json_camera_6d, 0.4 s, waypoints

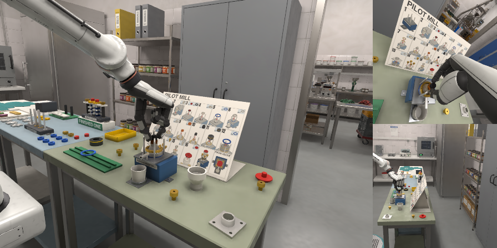R -111 37 736, -2 96 27, 84 -13 53, 9, tips 16 45 175, 25 86 176, 9 64 89, -14 61 79, -31 60 72. Base. Camera 371, 5 -97 -25
{"arm": {"position": [-0.111, 0.037, 0.736], "rotation": [-0.547, -0.232, 0.804, 0.837, -0.129, 0.532], "gripper": 0.009, "thumb": [0.016, 0.045, 0.175], "index": [0.025, 0.086, 0.176], "middle": [0.009, 0.064, 0.089], "ring": [-0.014, 0.061, 0.079], "little": [-0.031, 0.060, 0.072]}, "base": [0.000, 0.000, 0.000]}

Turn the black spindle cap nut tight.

{"arm": {"position": [-0.111, 0.038, 0.735], "rotation": [-0.715, -0.203, 0.669, 0.699, -0.176, 0.693], "gripper": 0.013, "thumb": [0.019, 0.042, 0.176], "index": [0.023, 0.089, 0.177], "middle": [0.009, 0.063, 0.097], "ring": [-0.014, 0.057, 0.083], "little": [-0.031, 0.059, 0.074]}, "base": [0.000, 0.000, 0.000]}
